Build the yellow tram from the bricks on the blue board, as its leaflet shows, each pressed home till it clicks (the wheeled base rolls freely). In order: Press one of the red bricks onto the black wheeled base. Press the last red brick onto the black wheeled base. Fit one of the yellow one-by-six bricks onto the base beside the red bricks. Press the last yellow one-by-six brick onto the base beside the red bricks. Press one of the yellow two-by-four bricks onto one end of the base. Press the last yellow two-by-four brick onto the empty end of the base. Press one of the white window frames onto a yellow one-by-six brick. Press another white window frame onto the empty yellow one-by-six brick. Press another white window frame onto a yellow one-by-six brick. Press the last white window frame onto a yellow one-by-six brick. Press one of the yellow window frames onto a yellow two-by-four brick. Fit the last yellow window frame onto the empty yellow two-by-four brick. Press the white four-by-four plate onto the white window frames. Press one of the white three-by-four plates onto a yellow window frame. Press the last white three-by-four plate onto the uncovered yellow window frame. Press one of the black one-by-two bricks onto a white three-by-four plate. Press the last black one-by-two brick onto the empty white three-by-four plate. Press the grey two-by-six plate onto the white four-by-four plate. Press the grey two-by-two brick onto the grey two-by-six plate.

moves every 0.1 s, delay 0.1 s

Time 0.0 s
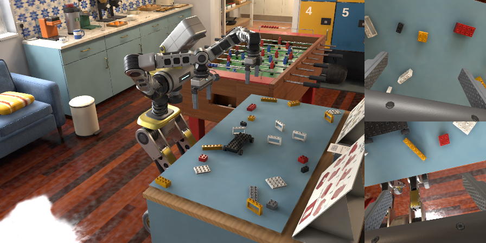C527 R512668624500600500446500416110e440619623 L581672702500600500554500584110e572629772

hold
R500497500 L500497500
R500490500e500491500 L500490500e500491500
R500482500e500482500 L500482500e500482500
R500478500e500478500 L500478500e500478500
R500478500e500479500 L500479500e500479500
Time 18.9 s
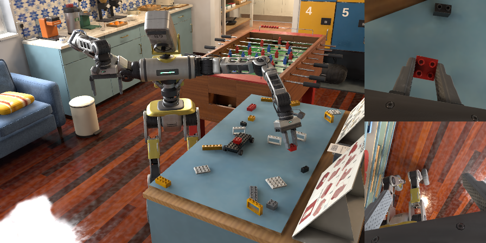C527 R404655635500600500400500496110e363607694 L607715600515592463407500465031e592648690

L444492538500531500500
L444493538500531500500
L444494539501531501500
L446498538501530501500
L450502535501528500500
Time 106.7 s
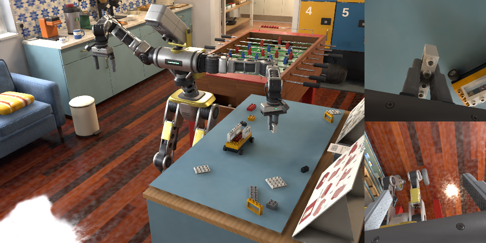C527 R384655723500600500415500553110e382607795 L591707629500600500401500490015e601657700

L439487484500533501500
L443490485500531500500
L455497488500525500500
L469504492500517500500
L485504496500508501500
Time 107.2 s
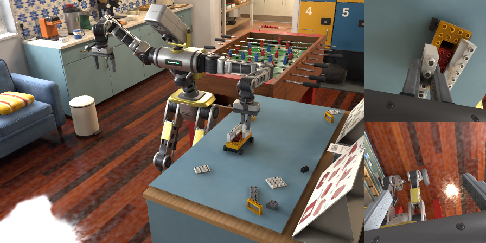C527 R384655723500600500415500553110e382607795 L559701621500600500412500548015e593655684

hold
L500500500500500500500
hold
hold
L500511499
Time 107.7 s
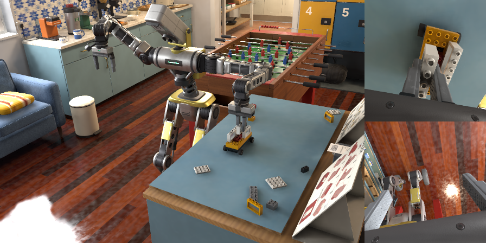C527 R384655723500600500415500553110e382607795 L555703620500600500416500554015e591655682

L500522499
L500524499500499500500
L500521500
L501514501
L501506501
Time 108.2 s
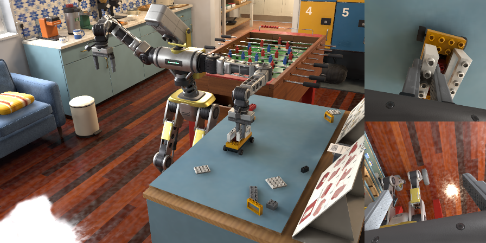C527 R384655723500600500415500553110e382607795 L555712620500600500415500553015e591656682

L501503501
L500503500
L500503500
L500503500
L500504500
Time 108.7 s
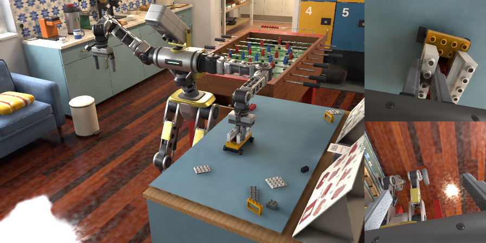C527 R384655723500600500415500553110e382607795 L555715620500600500415500553015e591656682

L500507500
L500509500
L501511501
L501510501
hold
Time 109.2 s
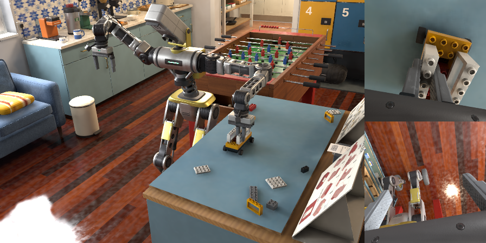C527 R384655724500600500415500553110e382606795 L555716620500600500415500553015e591656682

hold
hold
L501505501
L500502500
L500501500
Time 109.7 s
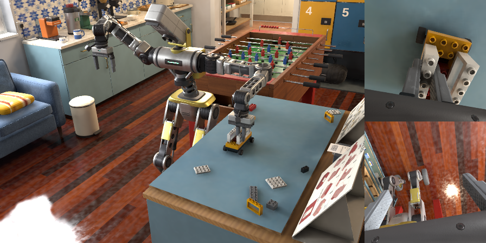C527 R384656724500600500415500553110e382607795 L555716620500600500415500553015e591656682

L500501500500500500510
L501501501500500500508
hold
hold
hold
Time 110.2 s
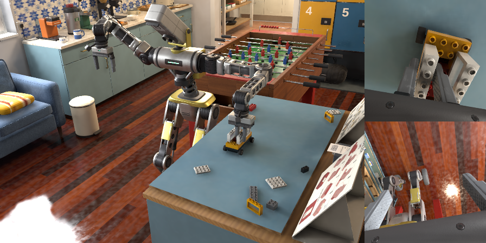C527 R384655723500600500415500553110e382607795 L555716620500600500415500553023e591656683

hold
L500484499
L501466500500499500500
L506456503500496500500
L514456508499492501500
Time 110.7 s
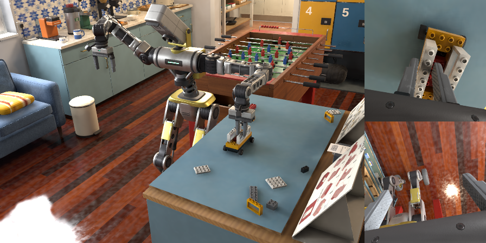C527 R384655723500600500415500553110e382607795 L556706620500600500415500552023e592655683

L531470517497483501500
Re500501500 L548486525496475501540e524508541
L557499530495470502540e524512550
L559507531495468502540e520511552
L560509531495468500527e515511553
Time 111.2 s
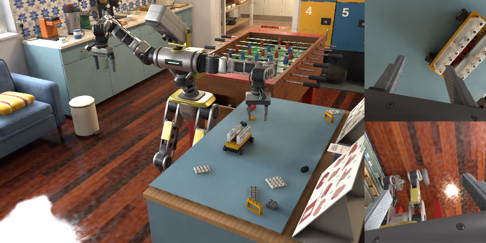C527 R384655723500600500415500553110e382607795 L579696632499600492401500512071e601658700

L561509531495468499500e510509550
L561509531495468499500e506507547
L561509531495468498500e502508541
L561509531496468497500e499508537
L561510532496468497500e498505531
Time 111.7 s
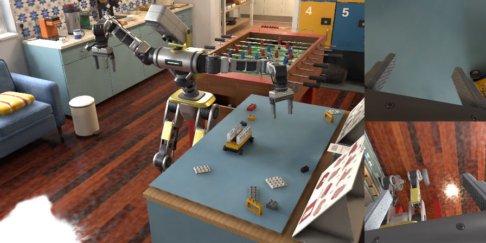C527 R384655723500600500415500553110e382607795 L613701649508598484412499452088e606663726

L562510533496469496500e498503525
L562509533497469495500e497504520
L561509533497468495500e498501513
L561510533497468495500e499501507
L562509534498468494500e501501498
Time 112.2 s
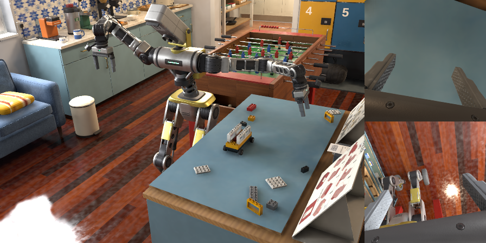C527 R384655723500600500415500553110e382607795 L647706667525596487457499410088e605665739

L561509533499468494500e501500492
L558511532500470494500e503497484
L554512530500472494500e503498478
L541514523501479495500
L527514514501486497500
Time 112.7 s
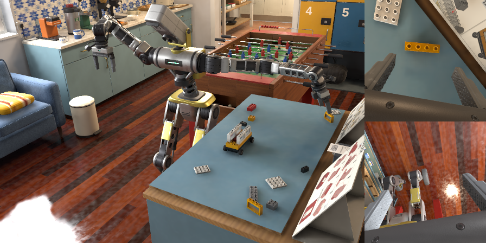C527 R384655723500600500415500553110e382607795 L679713686537593504512500401088e606665734

L514508506500493498500
L504502500
hold
hold
hold
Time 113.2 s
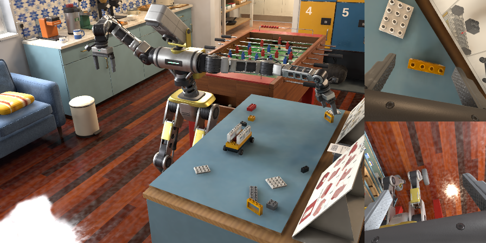C527 R384655723500600500415500553110e382607795 L684716688538592508521500402088e606665728

hold
L500512498
L500523496
L500525495
L499521497500501500500
L499514499
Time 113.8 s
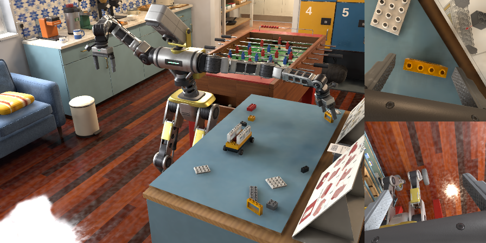C527 R384655723500600500415500553110e382607795 L684724687538592508521500402088e606668726

L500507500
hold
hold
L500500500500500500460
L500500500500500500460
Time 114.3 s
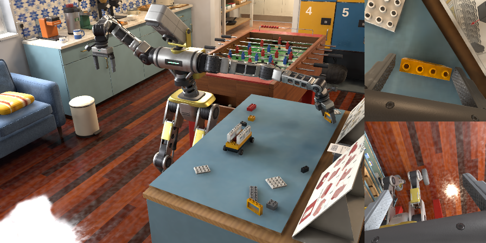C527 R384655723500600500415500553110e382607795 L684727687538592508520500402088e605670725

L500500500500500500460
L500500500500500500490
L500500500500500500490
L500500500500500500490
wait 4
L489488497
L476478494e501496524
L460483490e498499530
